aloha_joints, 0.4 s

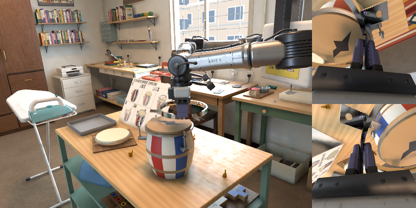R joints 94 10 -96 74 -85 85 -97, 585 11 261, 1 0 -100, 33 94 0, 8. L joints 97 27 -103 71 99 -83 23, 646 185 260, 1 0 -100, 33 94 0, 8. Torso joints 393. Base. Camera 904 927 536, -21 -94 -29, -97 23 -7
[1.693, 0.479, -1.790, 1.239, 1.722, -1.448, 0.400, 0.08, 1.646, 0.170, -1.684, 1.294, -1.479, 1.491, -1.687, 0.08, 0.393, 0.000, 0.000, 0.000]

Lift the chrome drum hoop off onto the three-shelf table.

[1.772, 0.627, -1.820, 1.718, 1.715, -1.419, 0.723, 0.00, 1.687, 0.335, -1.678, 1.772, -1.476, 1.480, -1.375, 0.00, 0.393, 0.000, 0.000, 0.000]
